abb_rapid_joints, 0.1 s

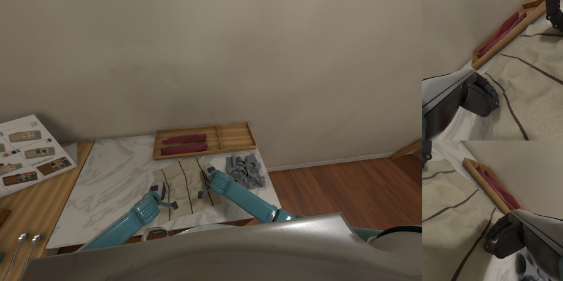R joints 7 8 -46 88 -14 -55 42, 381 -35 855, 2 0 -100, 98 21 2, 13, tips 16 36 122, 21 63 124, 4 66 124. L joints -1 32 -47 105 -18 -62 71, 332 190 854, 3 1 -100, -99 -16 -3, 0, tips 16 -45 119, 20 -58 122, 4 -59 122. Torso joints 493. Base. Camera 96 -9 1542, 60 -8 -79, -13 -99 0
T_ROB_R: MoveAbsJ [7.5,8.5,-46.4,87.7,-14.4,-54.9,42.0], vmax, fine, tool0;
T_ROB_R: g_MoveTo 13.3;
T_ROB_R: Set_thumb [15.8,36.0,122.4];
T_ROB_R: Set_index [20.9,62.7,123.9];
T_ROB_R: Set_middle [4.3,65.8,124.3];
T_ROB_L: MoveAbsJ [-1.1,31.9,-47.3,104.6,-17.7,-61.7,71.1], vmax, fine, tool0;
T_ROB_L: g_MoveTo 0.0;
T_ROB_L: Set_thumb [16.3,-44.7,119.0];
T_ROB_L: Set_index [20.5,-57.7,121.8];
T_ROB_L: Set_middle [4.0,-59.3,121.7];
Set_torso [493.0];
Set_base [0.0,0.0,0.0];

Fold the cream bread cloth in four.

T_ROB_R: MoveAbsJ [7.5,8.5,-46.4,87.6,-14.5,-54.9,42.0], vmax, fine, tool0;
T_ROB_R: g_MoveTo 3.3;
T_ROB_R: Set_thumb [15.8,42.0,121.4];
T_ROB_R: Set_index [20.2,58.6,123.3];
T_ROB_R: Set_middle [4.3,63.3,124.0];
T_ROB_L: g_MoveTo 27.0;
T_ROB_L: Set_thumb [15.3,-22.6,125.0];
T_ROB_L: Set_index [21.4,-68.7,125.8];
T_ROB_L: Set_middle [4.0,-66.3,125.5];
Set_base [-0.1,0.0,0.0];
